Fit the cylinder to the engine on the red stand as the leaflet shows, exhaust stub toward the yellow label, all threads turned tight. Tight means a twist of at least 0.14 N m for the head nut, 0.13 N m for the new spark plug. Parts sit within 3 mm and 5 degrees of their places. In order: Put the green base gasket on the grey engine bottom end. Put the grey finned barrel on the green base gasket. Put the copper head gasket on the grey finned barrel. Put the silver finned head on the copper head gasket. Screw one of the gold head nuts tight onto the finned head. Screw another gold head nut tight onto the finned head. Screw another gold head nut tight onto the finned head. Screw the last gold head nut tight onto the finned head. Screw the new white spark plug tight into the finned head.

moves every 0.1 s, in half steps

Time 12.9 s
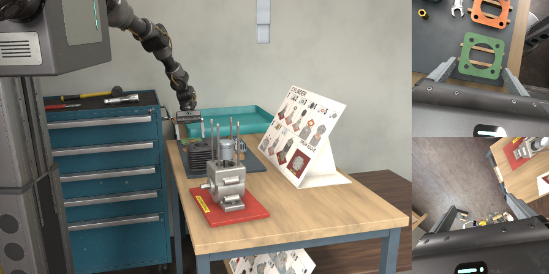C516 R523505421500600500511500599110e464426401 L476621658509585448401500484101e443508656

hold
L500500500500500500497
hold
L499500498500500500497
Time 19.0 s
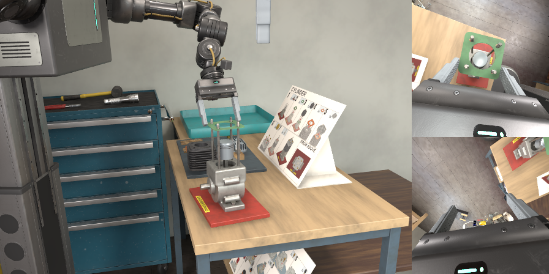C516 R522505421500600500511500599110e464426401 L507566512515585449404500472089e498491607

L500552500e495532497
L500558500
L500560500
L498562501
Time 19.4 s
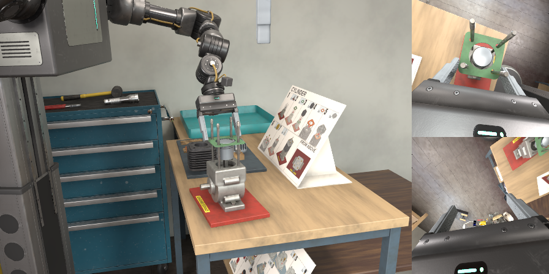C516 R523505421500600500511500599110e464426401 L507578511515585449404500472089e497499606

L498560501
L500558500
L500548500
L500536500
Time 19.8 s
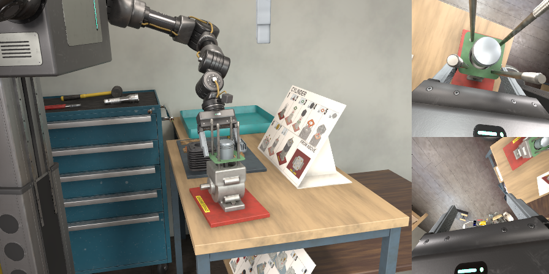C516 R523505421500600500511500599110e464426401 L507590512515585449404500472089e494507605

L498526501
L500518500
L498510501
hold
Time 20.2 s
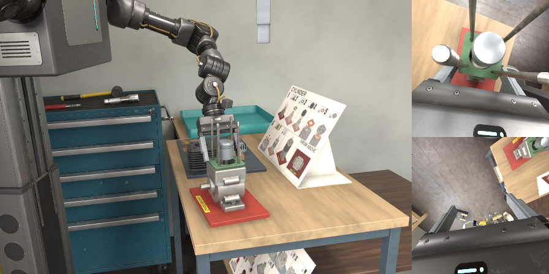C516 R523505421500600500511500599110e464426401 L507592512515585449404500472089e493510605

hold
L500504500502500499521
hold
hold
hold
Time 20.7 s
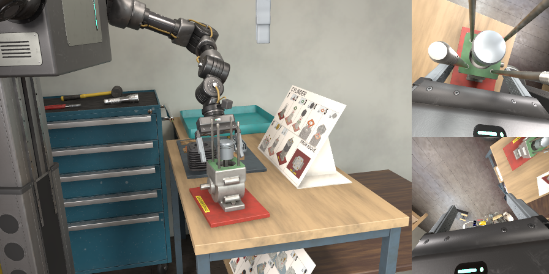C516 R523505421500600500511500599110e464426401 L507593512515585449404500472110e493510605

L500500500500500500500
hold
L501486502
L500464503
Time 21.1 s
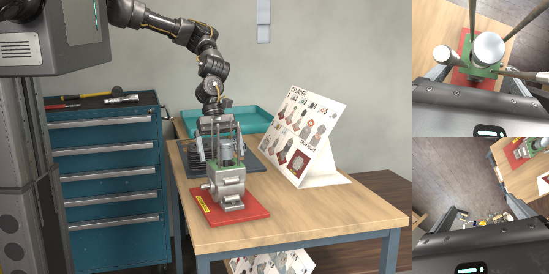C516 R523505421500600500511500599110e464426401 L507591512515585449404500472110e493509605

L500438503
L497416503e516438510
L498400504
L497392505
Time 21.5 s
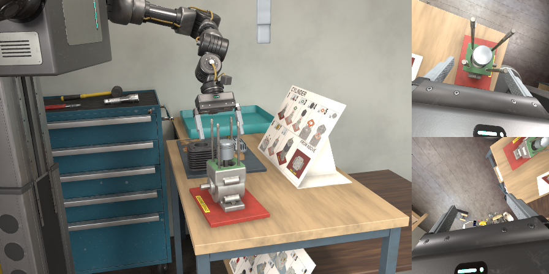C516 R523505421500600500511500599110e464426401 L507576512515585449404500472110e496498608

L495394512503500500500
L493396522507502502500
L485418547512504505500
L478450578518504506500
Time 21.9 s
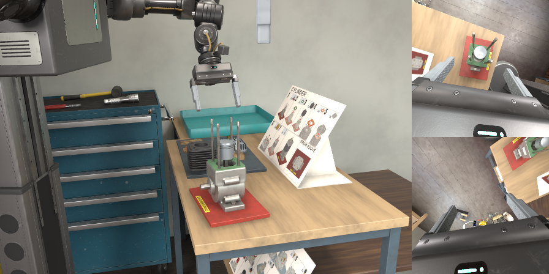C516 R523505421500600500511500599110e464426401 L505554520513588454404501473110e498482611

L472490599522506507500e481454545
L470522608522506507500e478474551
L471544604524506506500e477500544
L470558600524506506500e477518538
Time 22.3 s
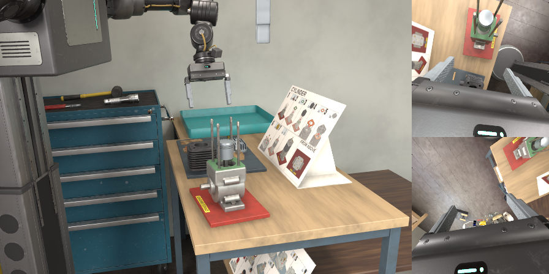C516 R522505421500600500511500599110e464426401 L498559541508594468403501477110e493476621

L474564595524506506500e479524531
L475568590524504506500e483524526
L477572586524504506500
L476580585524504506500
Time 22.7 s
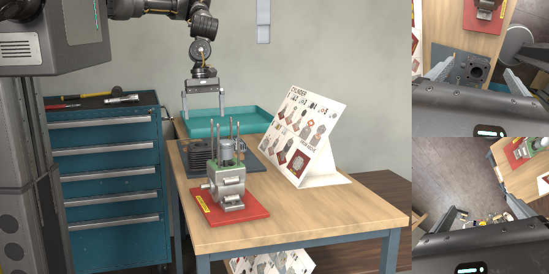C516 R523505421500600500511500599110e464426401 L493574559503599484402500480110e489482627

L478580575522506504500
L481580564521506503500
L488572547518504503500
L492558531514502501500
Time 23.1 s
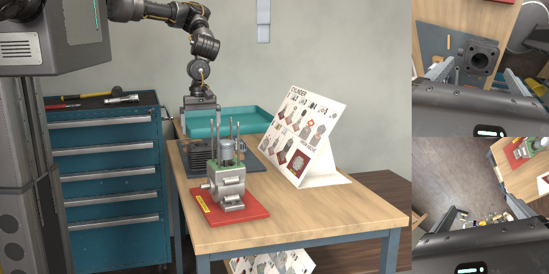C516 R523505421500600500511500599110e464426401 L490590572500600497401500484110e487491627

L496536514508502501500
L498516504
hold
hold
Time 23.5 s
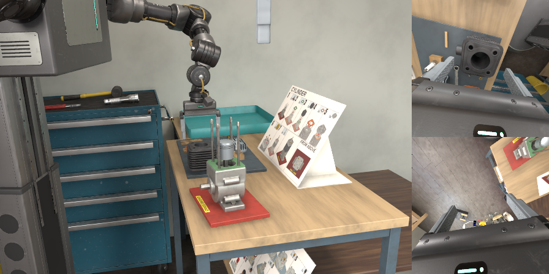C516 R523505421500600500511500599110e464426401 L490593573500600500401500485110e488494626

L498514501
L497530503
L497538503e501518489
L500534500e502516487
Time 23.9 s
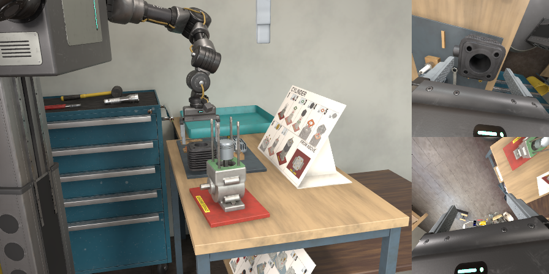C516 R523505421500600500511500599110e464426401 L489598573500600500401500484110e487496625

L500532500502500499500e501520492
L498532501
L500530500
L500526500
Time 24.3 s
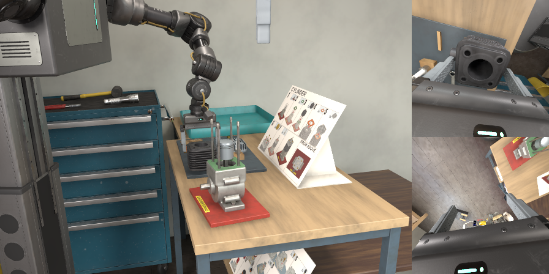C516 R523505421500600500511500599110e464426401 L489606573500600501401501484110e487501624

L500516500
L500506500
hold
hold
L500500500500500500491
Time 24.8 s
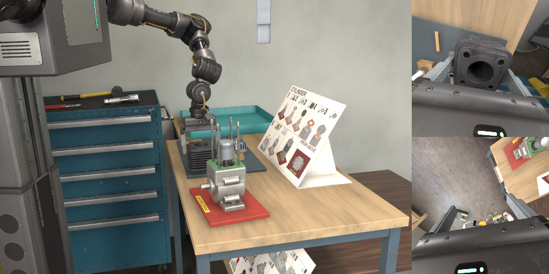C516 R523505421500600500511500599110e464426401 L489607573501600501401501484110e487502623

L500500500
hold
L500500500500500500491
hold
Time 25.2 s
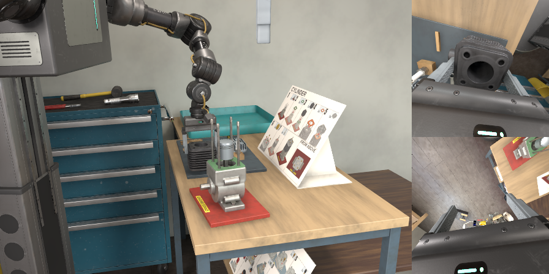C516 R523505421500600500511500599110e464426401 L490607573501600501401501484100e487502623

hold
L497496500500498500500
L499478498500494500491
L499460498500490500500
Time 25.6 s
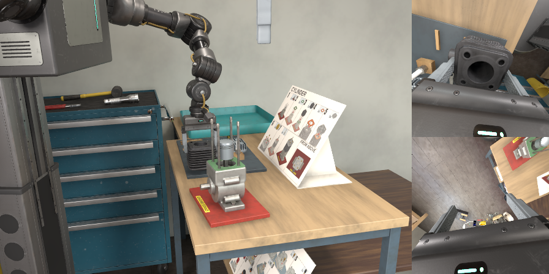C516 R523505421500600500511500599110e464426401 L489605573500600501402500482099e487502623

L503446495500478500500
L502440490500468500500
L504440486499462498500
L504446486499460498500
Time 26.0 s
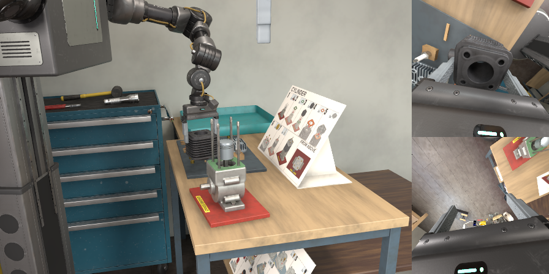C516 R523505421500600500511500599110e464426401 L490595571500600500409500459100e488496624

L504450483500460500500
L506452482500462500500
L504452480500462500500
L504452480500462500500
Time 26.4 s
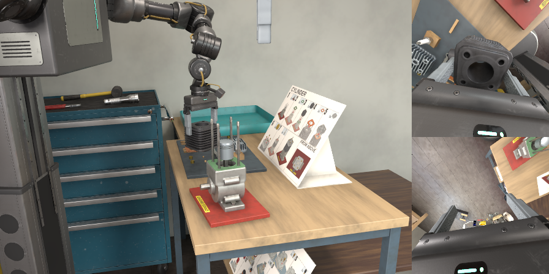C516 R523505421500600500511500599110e464426401 L491586568500600500424500435100e490491623

L504452478502462499500e517468480
L506452476500462497500e520452477
L504454478499462498500e519444473
L504454478500462500500
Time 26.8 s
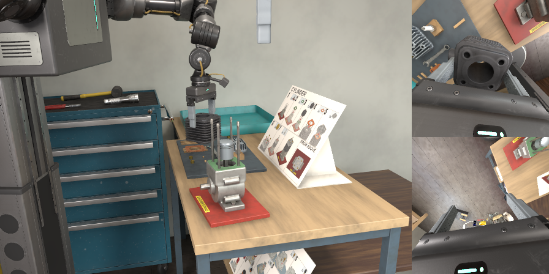C516 R523505421500600500511500599110e464426401 L492577564500600500445500416100e494483618

L505454475500460500500
L506456473500462500500
Re500498500 L506456473500462500500e513458473
Re501498502 L506456473500462500500e513450470
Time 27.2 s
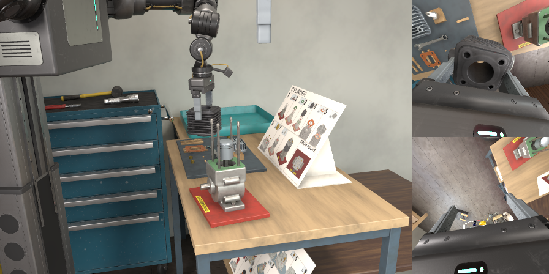C516 R523505421500600500511500599110e464426401 L494569558500600500471500404100e497476613

L506456473499462498500e509450474
L506458473500462497500
L506456471500460500500
L506456471500462500500
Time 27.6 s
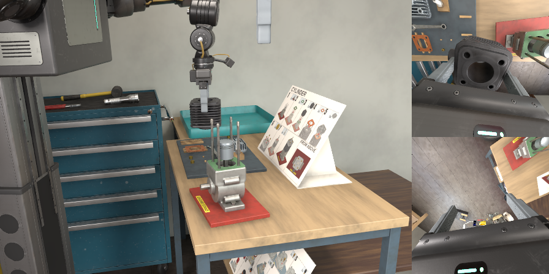C516 R523505421500600500511500599110e464426401 L495561553500600500499500400100e499468608

L508458472500462500500e505456472
L506462473499464498500e502452469
L503472482500476500500e501466480
Le499484490
